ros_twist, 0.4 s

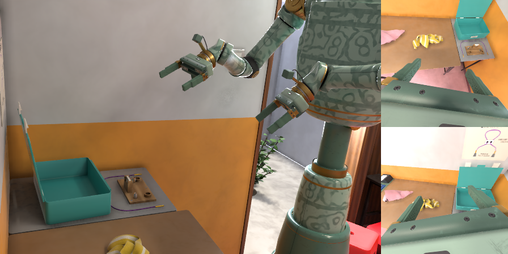R 566 -241 489, 90 5 -44, 13 -98 15, 110. L 398 19 407, 63 -33 -71, -47 -88 -1, 110. Base. Camera 1199 762 695, -55 -78 -29, -83 55 9

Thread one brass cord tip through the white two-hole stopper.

right_twist: {linear: {x: -0.053, y: 0.038, z: -0.121}, angular: {x: 0.17, y: 0.81, z: -0.02}}
right_gripper: {position: 0.110}
left_twist: {linear: {x: 0.000, y: 0.000, z: 0.000}, angular: {x: 0.00, y: 0.00, z: 0.00}}
left_gripper: {position: 0.110}
cmd_vel: {linear: {x: 0.000, y: 0.000}, angular: {z: 0.000}}
